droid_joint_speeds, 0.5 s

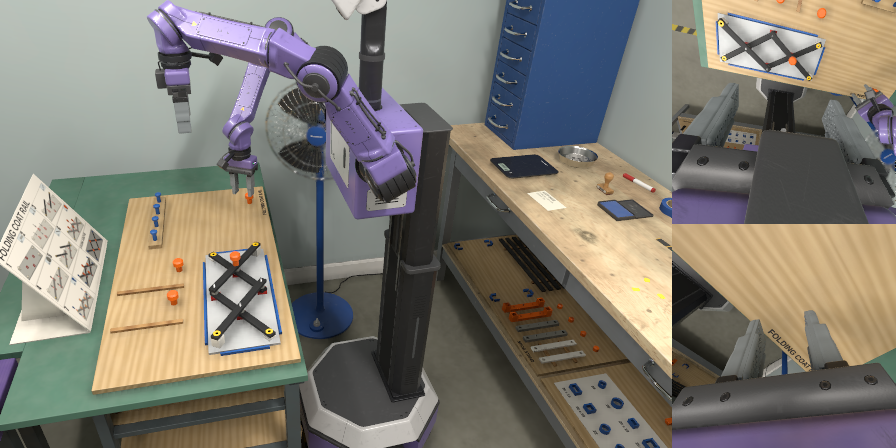R joints 146 44 14 130 91 52 -18, 382 -259 139, 1 1 -100, 85 -52 0, 44. L joints 152 -2 32 56 29 -122 70, 521 75 529, 0 0 -100, 0 -100 0, 94. Torso joints 821. Base. Camera 474 1289 1001, -21 -81 -54, -97 24 2

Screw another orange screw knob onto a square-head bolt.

[0.31, 0.30, -0.77, -0.15, -0.12, -0.17, -1.74, 0.53, -0.01, 0.00, 0.00, 0.00, 0.00, 0.00, 0.00, 0.00, 0.001, 0.000, 0.000, 0.000]
